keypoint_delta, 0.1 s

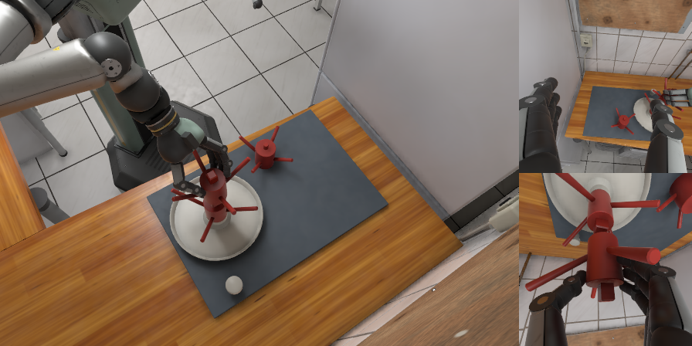R -74 739 341, 51 78 -36, 59 0 81, 48, tips 0 -35 145, 23 24 146, 0 31 146, -23 27 146. L 76 533 670, 52 42 -75, -83 1 -56, 126, tips 0 76 145, 23 -74 147, 0 -74 147, -23 -74 147. Base. Camera 1846, 3 90 43, 100 -4 0

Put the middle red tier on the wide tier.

R495513496509501512492501489t500515497i500493498m500491499r500492499 L500500500 B500500500
